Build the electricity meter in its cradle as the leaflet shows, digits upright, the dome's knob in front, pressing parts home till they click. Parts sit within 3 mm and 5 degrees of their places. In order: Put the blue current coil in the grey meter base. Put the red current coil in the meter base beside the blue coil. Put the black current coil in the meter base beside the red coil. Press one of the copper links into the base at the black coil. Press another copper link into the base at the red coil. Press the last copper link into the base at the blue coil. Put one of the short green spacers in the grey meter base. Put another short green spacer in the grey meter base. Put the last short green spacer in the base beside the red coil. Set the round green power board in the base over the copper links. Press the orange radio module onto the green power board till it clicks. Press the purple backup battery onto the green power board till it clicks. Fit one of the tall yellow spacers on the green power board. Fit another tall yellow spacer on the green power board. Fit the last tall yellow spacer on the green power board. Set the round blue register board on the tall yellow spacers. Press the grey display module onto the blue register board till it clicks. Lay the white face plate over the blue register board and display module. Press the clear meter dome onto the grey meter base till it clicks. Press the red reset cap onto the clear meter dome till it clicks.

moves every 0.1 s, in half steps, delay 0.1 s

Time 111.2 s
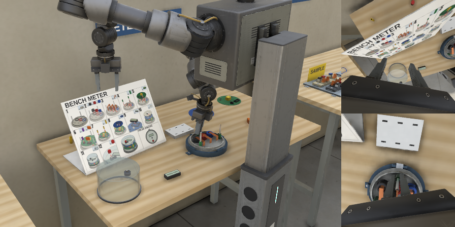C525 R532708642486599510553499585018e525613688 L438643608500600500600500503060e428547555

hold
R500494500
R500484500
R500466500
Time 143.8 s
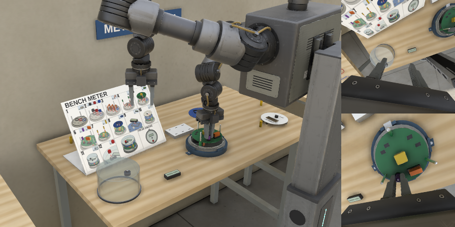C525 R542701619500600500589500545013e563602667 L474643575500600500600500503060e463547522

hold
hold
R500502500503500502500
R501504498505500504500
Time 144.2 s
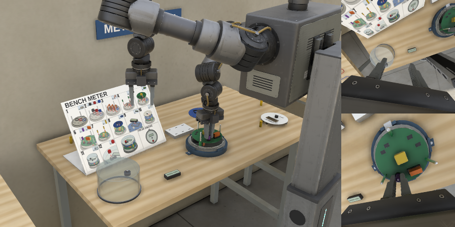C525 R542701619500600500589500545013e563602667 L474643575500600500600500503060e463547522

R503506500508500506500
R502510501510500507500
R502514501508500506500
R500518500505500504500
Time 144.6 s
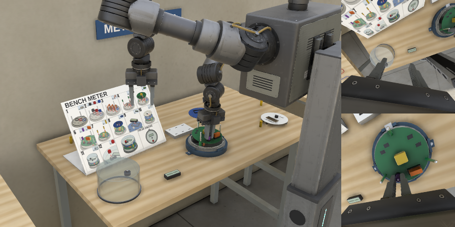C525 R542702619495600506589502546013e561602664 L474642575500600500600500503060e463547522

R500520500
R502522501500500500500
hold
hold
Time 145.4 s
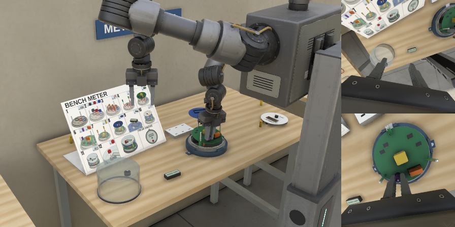C525 R542702619494600507589502546013e561603664 L474642575500600500600500503060e463547522

R500496503489502491500
R498490503490502493500
R499488502494500495500
hold
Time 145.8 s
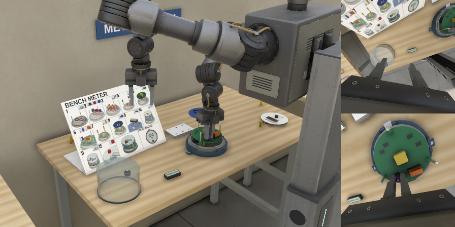C525 R542701619499600500589501545013e563602668 L474643575500600500600500503060e463547521

hold
hold
R500504500
R502506501500500500510
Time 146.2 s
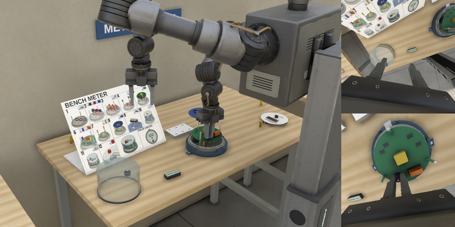C525 R542701619499600500589501545013e563602668 L474642575500600500600500503060e463547522

R502504501
hold
hold
L500502500500500500520
R500490500 L506514499500496500500
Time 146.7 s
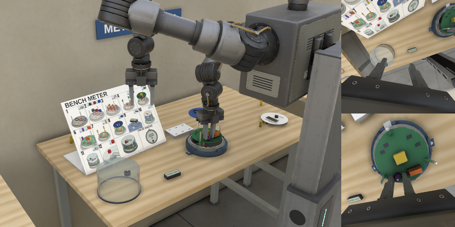C525 R542702619499600500589501545023e563602668 L474642575500600500600500503060e463547522

R503478500 L514530498500494500500
R510466503 L525554497500488500500e486548515
R524462508 L534574496500482500500e483564519
R548472519 L539588495500480500500
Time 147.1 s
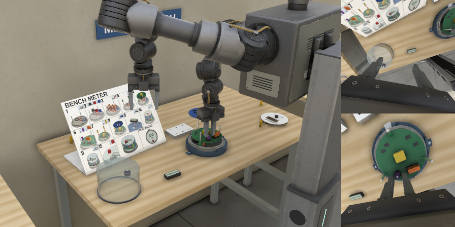C525 R543696619499600500589501545023e563598670 L477651575500600500600500509080e461555525

R572484527501500498506 L542594494500478500500
R588498537500502500500e534498548 L545596494500478500500e490582530
R594506544 L546596495502478501500e493582530
R592512555498504499500 L545596494502478501500e496590525
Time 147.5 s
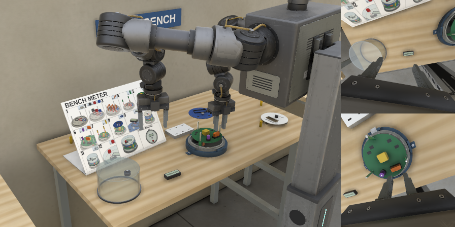C525 R559694626499600500590501545029e571597681 L486671573500600499597500525080e458572532

R586514566500506497500 L544596496502478501500e501600518
R580516574501506498500 L543598493500478500500e507598518
R574516574500506500500 L542594494500478500500e510584520
R574518577500508500500 L541590496500478500500e514578521
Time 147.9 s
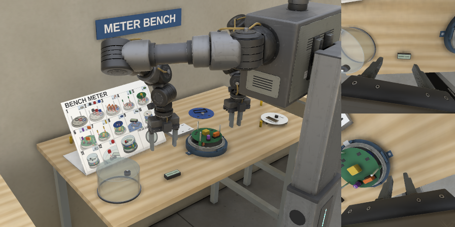C525 R576696640499600500591501541029e587600696 L495692572500600499591501541080e460592537

R576516578500508500500 L539582495502482501500e516572515
R576516578500508500500 L529562495502486501500e514554508
R577516577500506500500e646514556 L520540497500490500500e509534504
R576518578500506500500e656512546 L510520497e504516501
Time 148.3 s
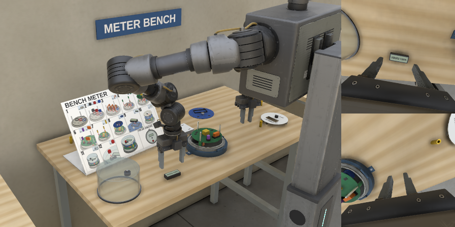C525 R592700656499600500593501536029e614601709 L502707571499600500585501552080e463604539

R576516578500508500500e649498533 L503506500e501504498
R571516575500508500500 Le498498499
R563514566500506500500
R548510552501504498500
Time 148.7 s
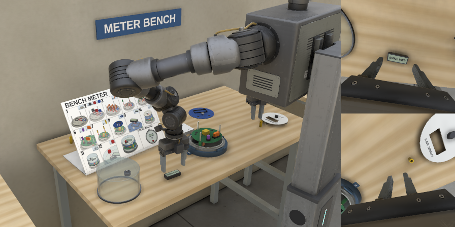C525 R608704672499600500595501531029e643600714 L503709571500600499585501553080e463604540

R530506533
R513502515500502500500
hold
R500500500
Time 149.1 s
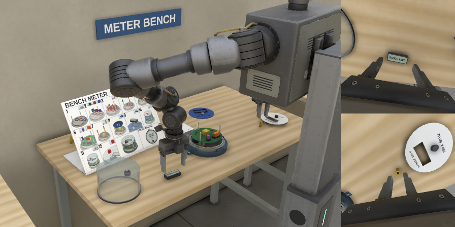C525 R614705678500600500596500529029e650598714 L503709571500600499585501553080e463604540

hold
hold
R500508500
R500516500
R499526502
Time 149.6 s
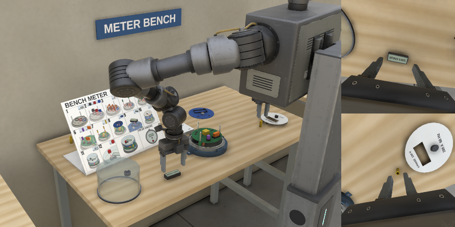C525 R614706678500600500596500529029e650600714 L503709571500600499585501553080e463604540

R499532502
R500532500
R501528498
R500522500
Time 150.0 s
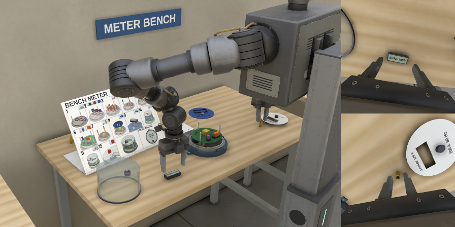C525 R614712679500600500596500529029e649604713 L503709571500600499585501553080e463604540

R498514499
hold
R500502500
R500500500500500500471
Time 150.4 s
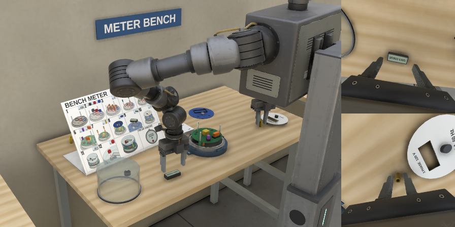C525 R613715678500600500596500529029e649605713 L503709571500600499585501553080e463604540

hold
hold
hold
hold
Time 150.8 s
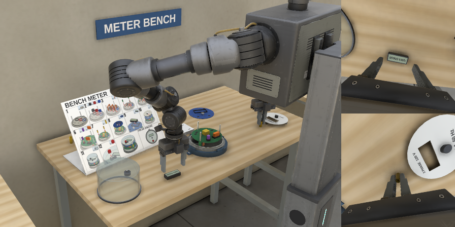C525 R613715678500600500596500529011e648605713 L503709571500600499585501553080e463604540

hold
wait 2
R500490500
R498480499
R490468493
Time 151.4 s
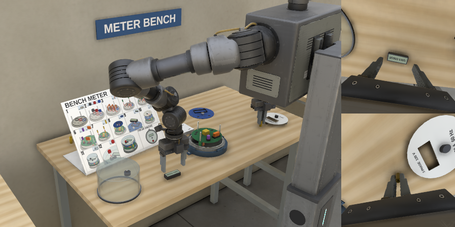C525 R613713678500600500596500529011e649604713 L503709571500600499585501553080e463604540

R478460483
R456458466e432484506
R438460453
R427464444
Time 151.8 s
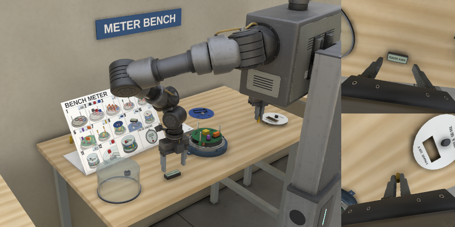C525 R605704672499600500596501529011e637601714 L503709571500600499585501553080e463604540

R421466439
R419466438
R422466438
R420466436e376480458
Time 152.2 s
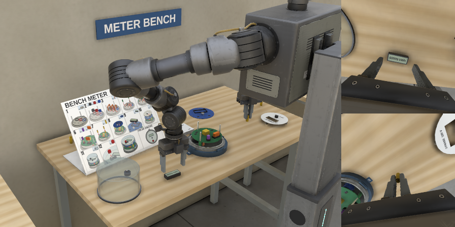C525 R588697659500600500596500529011e611600709 L503709571500600499585501553080e463604540

R420466436
R419466438
R419466438
R422468440
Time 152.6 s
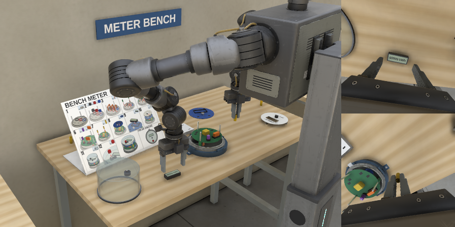C525 R571690646500600500596500529011e588595698 L503709571500600499585501553080e463604540

R427470444
R439480451
R455494463
R473504479
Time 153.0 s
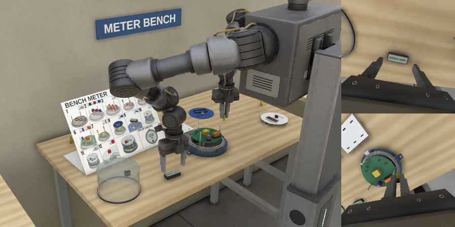C525 R558686636500600500596500529011e576593688 L503709571500600499585501553080e463604540

R489510491
hold
hold
R502500501
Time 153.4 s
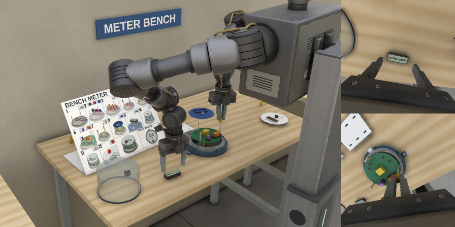C525 R556687635500600500596500529011e575594687 L503709571500600499585501553080e463604540

hold
hold
R499504502
R500508503
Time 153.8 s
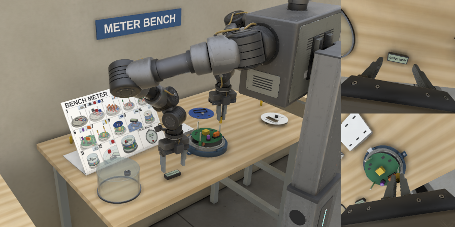C525 R556687635500600500596500529011e575594687 L503709571500600499585501553080e463604540

R500514503
R500522503e501510498
R502534501
R500544500
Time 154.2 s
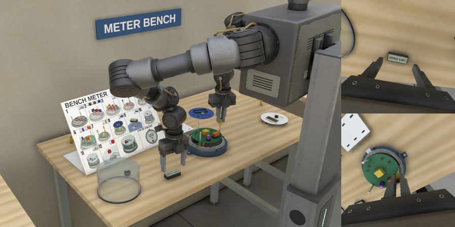C525 R556692635500600500596500529011e575597686 L503709571500600499585501553080e463604540

R500544500
R500536500500500500500
R500524500
R500514500
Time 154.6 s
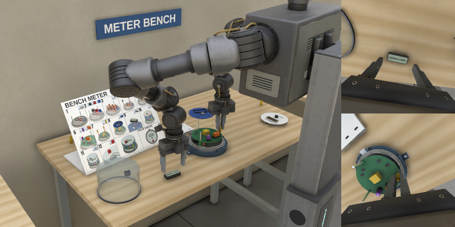C525 R556700635500600500596500529011e576603685 L503709571500600499585501553080e463604540

hold
hold
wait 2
R500502500500500500511
hold
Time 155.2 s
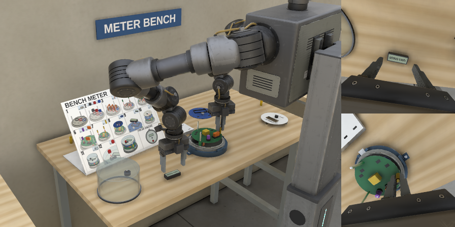C525 R556700635500600500596500529011e577604685 L503709571500600499585501553080e463604540

hold
hold
hold
hold
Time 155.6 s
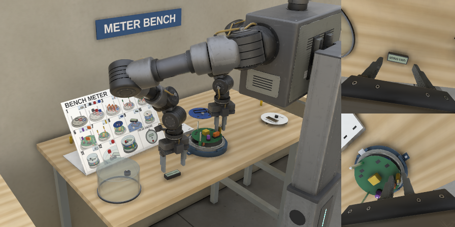C525 R556701635500600500596500529022e577604685 L503709571500600499585501553080e463604540

R502494501
R502484501
R503468502
R507452508
R516448525
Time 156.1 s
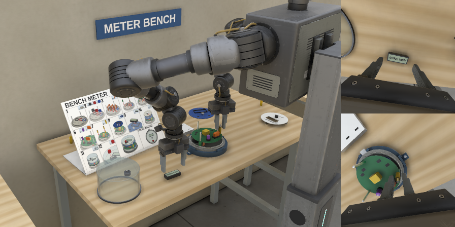C525 R557696635500600500596500529022e577599687 L503709571500600499585501553080e463604540

R532454544
R546468565498500499507
R555484583e577472567
R562500590500500500500e590482566
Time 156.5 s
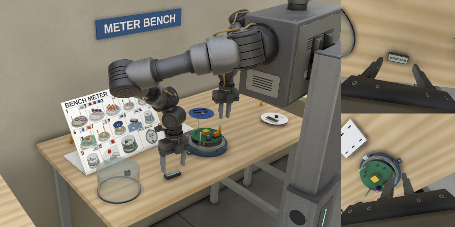C525 R564688646500600500596500529024e588592699 L503709571500600500585501553080e463604540

R564510591e599492561
R564516591
R562518590
R561518592
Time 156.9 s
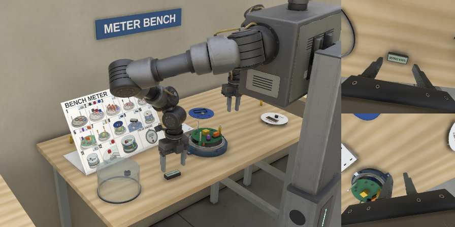C525 R577690665500600500596500529029e610591711 L503709571500600499585501553080e463604540

R561518592
R562518593e605488525
R562518590
R561516592
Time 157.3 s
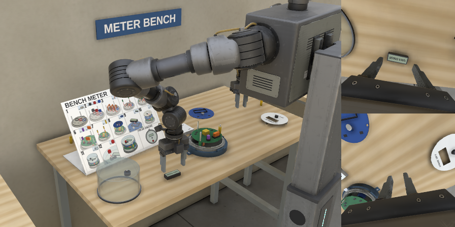C525 R590694685500600500596500529029e633590716 L503709571500600499585501553080e463604540

R562518590
R561518592
R561518592
R559518591e558490497
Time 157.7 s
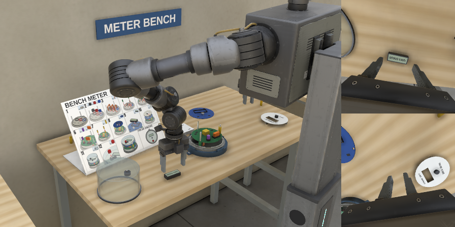C525 R603698704500600500596500529029e651589716 L503709571500600499585501553080e463604540

R559518591
R559516591
R562516590e539514492
R560516589
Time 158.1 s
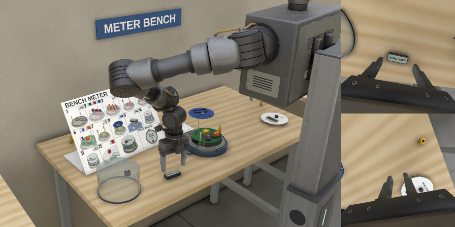C525 R616701724500600499596500529029e660589715 L503709571500600499585501553080e463604540

R558518585
R547514571
R532508550
R518504526
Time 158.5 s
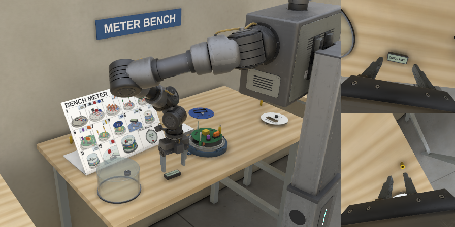C525 R627705740500600499596500529029e662591714 L503709571500600499585501553080e463604540

hold
hold
hold
hold
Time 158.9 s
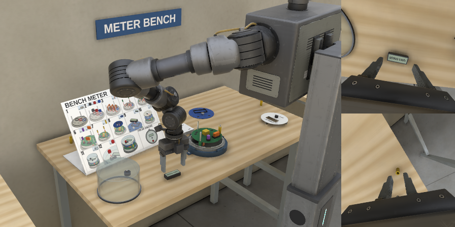C525 R628705742500600500596500529029e662592714 L503709571500600499585501553080e463604540

R499508502
R499516502
R499524502
R499530502
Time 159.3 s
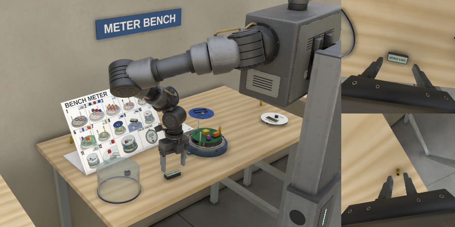C525 R628708743500600500596500529029e660594714 L503709571500600499585501553080e463604540

R500532500
R500528500
R501522498
R500514500
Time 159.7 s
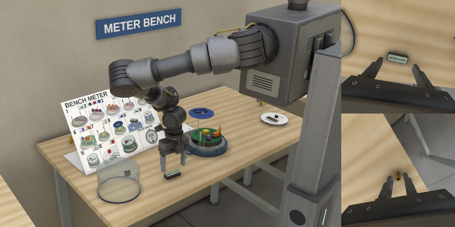C525 R628714743500600500596500529029e657598714 L503709571500600499585501553080e463604540

hold
R500502500
R500500500501498498471
hold
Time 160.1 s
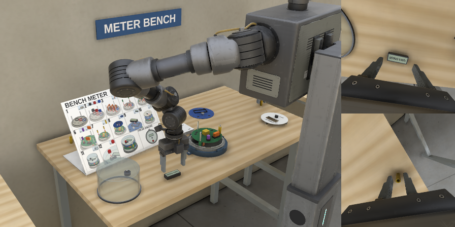C525 R628715743500600500595500530029e657598714 L503709571500600499585501553080e463604540

R500498500500500500500
hold
R500500500
hold
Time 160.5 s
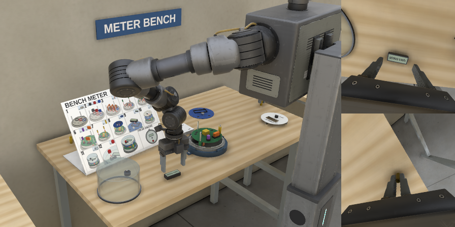C525 R628715743500600500595500530011e657598714 L503709571500600499585501553080e463604540

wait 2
R500490500
R498480496
R488468486
R475462473
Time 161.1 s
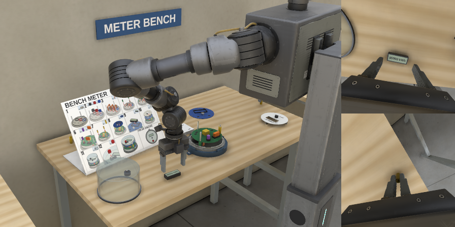C525 R627711742500600500595500530011e659596714 L503709571500600499585501553080e463604540

R457464454
R440472437e489482504
R427476427e472488507
R422480420e462494506
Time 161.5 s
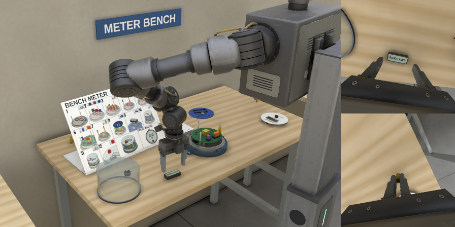C525 R616705730500600500595500530011e657592715 L503709571500600499585501553080e463604540

R422480420e455498506
R424482419e451500505
R425480420e442502503
R425480420e433502502
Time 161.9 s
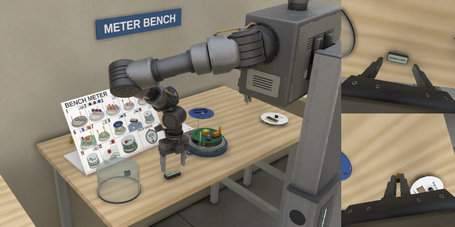C525 R599701713500600500595500530011e646592716 L503709571500600499585501553080e463604540

R422480420
R424482419
R422482420
R424482419
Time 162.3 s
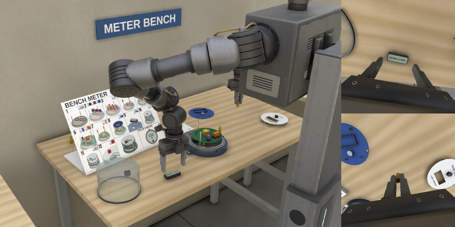C525 R583697696500600500596500530011e630593715 L503709571500600499585501553080e463604540

R424480419
R425480420e401496475
R422480420
R422480420
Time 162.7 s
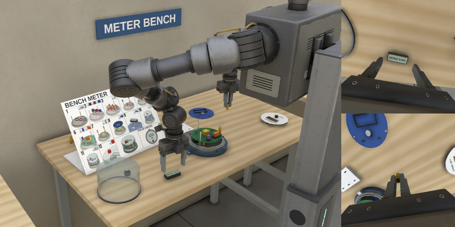C525 R567692679500600500595500530011e609593710 L503709571500600499585501553080e463604540

R425480420
R425480420
R424480422
R424480422
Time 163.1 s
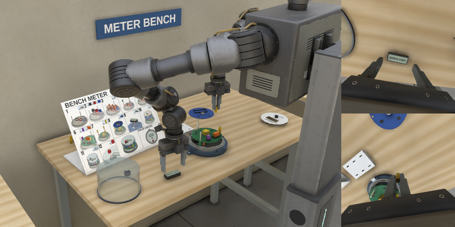C525 R551688662501600500595499530011e590594700 L503709571500600499585501553080e463604540

R425482420e411476435
R429484425e415470430
R440492437e431484435
R455502450
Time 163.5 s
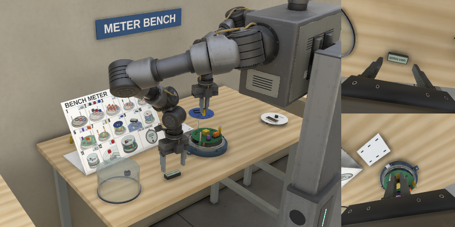C525 R536685646501600500596499530011e573590686 L503709571500600499585501553080e463604540

R473508472
R490510490
R498508499
hold
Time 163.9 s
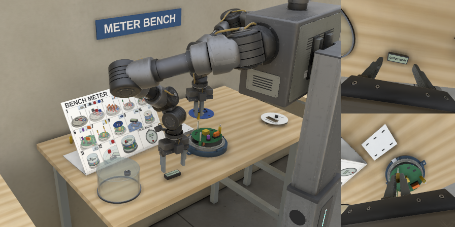C525 R532687643501600500596499530011e570591681 L503709571500600499585501553080e463604540

hold
hold
R500504500
R502508501
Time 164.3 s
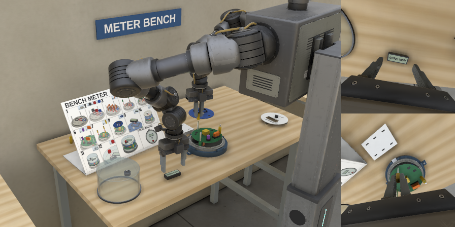C525 R532687643500600500595500530011e570591681 L503709571500600499585501553080e463604540

R503514500
R500522500
R500534500
R500544500
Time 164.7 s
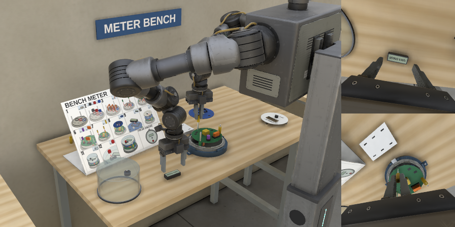C525 R532692643501600500595499530011e570595680 L503709571500600499585501553080e463604540

R500544500
R500538500
R502526501
R502514501
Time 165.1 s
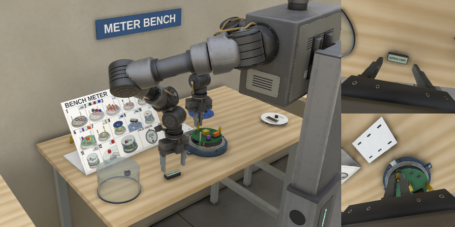C525 R532700643501600500595499530011e570600679 L503709571500600499585501553080e463604540

hold
hold
R500502500500500500511
hold
